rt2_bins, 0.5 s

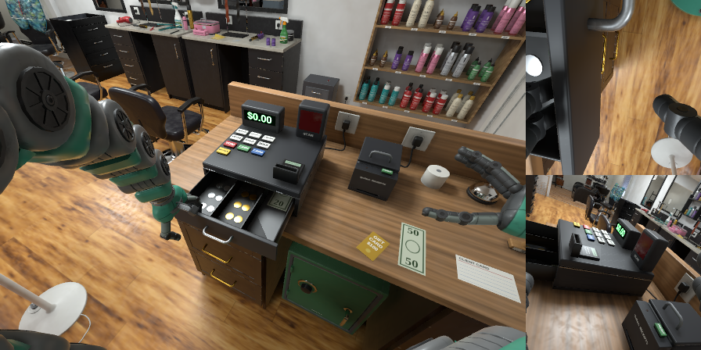R 364 -370 1174, 70 71 -7, 66 -62 43, 126, tips 0 -75 146, 12 74 147, -12 74 147. L 429 215 957, 19 -9 -98, -89 41 -21, 71, tips 0 41 146, 12 -47 147, -12 -47 147. Camera 34 0 1498, 74 0 -67, 0 -100 0

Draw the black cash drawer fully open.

0 128 128 128 128 128 128 0 128 128 128 128 128 128 128 128 128 105 138 128 128 128 128 148 128 128 128 128 133 128 128 133 128
